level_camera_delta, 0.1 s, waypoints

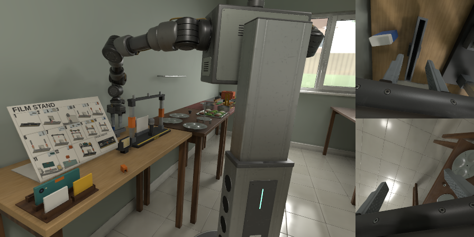R 474 48 1370, 0 100 0, -99 0 -13, 110. L -365 336 1187, 0 100 -1, 90 0 -44, 44. Camera 417, 1 23 97, 100 -4 0

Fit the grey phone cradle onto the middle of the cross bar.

R500500500500501500500 L498516500500500501500
